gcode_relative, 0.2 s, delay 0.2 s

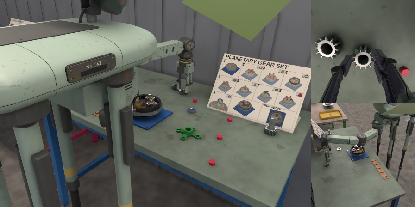R 858 109 38, 0 0 -100, -9 -100 0, 48. Base. Camera -328 -575 600, 72 54 -44, 60 -80 1

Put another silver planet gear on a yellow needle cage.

G91 G1 X-9.3 Y1.2 Z20.8 A0.0 B0.0 C-0.3 S36.3
